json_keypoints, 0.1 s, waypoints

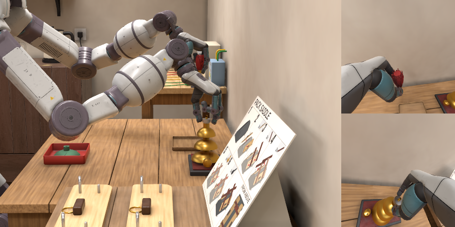R 831 -190 180, 0 0 -100, 79 -61 0, 19, tips 21 30 153, 22 86 155, 9 54 92. L 860 144 304, 4 -40 -91, -100 -9 -1, 0, tips 22 -44 152, 24 -74 154, 9 -56 78. Base. Camera 492 -1942 590, 12 97 -22, 99 -12 0
{"right": {"points": [831.4, -189.8, 299.7, 815.8, -178.3, 179.6, 846.8, -202.3, 179.7], "thumb": [21.2, 30.3, 152.9], "index": [22.4, 85.9, 154.7], "middle": [9.0, 53.8, 92.2]}, "left": {"points": [854.4, 192.2, 413.7, 849.7, 142.8, 304.0, 869.8, 144.5, 304.2], "thumb": [21.9, -44.4, 152.3], "index": [24.0, -73.8, 153.9], "middle": [8.7, -56.0, 78.5]}, "base": [0.0, 0.0, 0.000]}

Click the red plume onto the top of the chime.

{"right": {"points": [830.7, -192.1, 300.1, 814.0, -187.7, 180.1, 847.5, -196.1, 180.2], "thumb": [21.4, 32.8, 152.9], "index": [22.9, 80.9, 154.7], "middle": [9.0, 53.9, 92.4]}, "left": {"points": [854.3, 191.4, 414.1, 849.5, 142.0, 304.4, 869.4, 143.7, 304.6], "thumb": [25.1, -64.5, 145.2], "index": [27.0, -54.8, 147.0], "middle": [8.7, -56.1, 78.5]}, "base": [-0.5, -0.1, 0.001]}
